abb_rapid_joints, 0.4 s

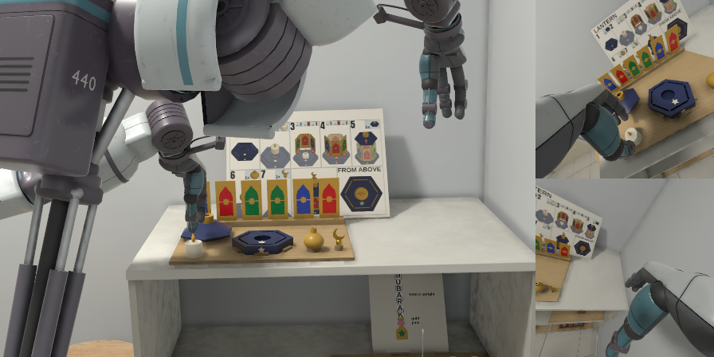R joints -10 135 24 124 72 -40 78, 664 -259 328, 0 0 -100, 100 0 0, 119, tips 21 -14 152, 30 130 154, 6 130 154. L joints 41 47 -34 132 16 -102 72, 573 250 96, 1 0 -100, -89 -46 -1, 46, tips 21 -24 153, 30 -91 155, 6 -91 154. Torso joints 487. Base. Camera -665 -644 513, 85 49 -21, 49 -87 -4
T_ROB_R: MoveAbsJ [-9.6,134.6,23.7,123.7,71.5,-40.1,77.9], vmax, fine, tool0;
T_ROB_R: g_MoveTo 119.0;
T_ROB_R: Set_thumb [21.3,-13.6,151.9];
T_ROB_R: Set_index [29.9,129.7,153.6];
T_ROB_R: Set_middle [5.8,130.3,154.5];
T_ROB_L: MoveAbsJ [41.4,46.9,-33.8,132.4,16.0,-102.2,72.2], vmax, fine, tool0;
T_ROB_L: g_MoveTo 46.1;
T_ROB_L: Set_thumb [21.4,-24.4,153.3];
T_ROB_L: Set_index [29.6,-90.8,155.0];
T_ROB_L: Set_middle [5.9,-91.0,154.5];
Set_torso [486.8];
Set_base [0.0,0.0,0.0];

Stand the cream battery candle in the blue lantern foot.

T_ROB_R: Set_thumb [21.2,-13.5,151.9];
T_ROB_R: Set_index [30.0,129.5,153.6];
T_ROB_R: Set_middle [5.7,130.2,154.5];
T_ROB_L: MoveAbsJ [39.5,46.7,-34.6,129.9,13.9,-98.6,72.3], vmax, fine, tool0;
T_ROB_L: Set_thumb [21.3,-24.3,153.3];
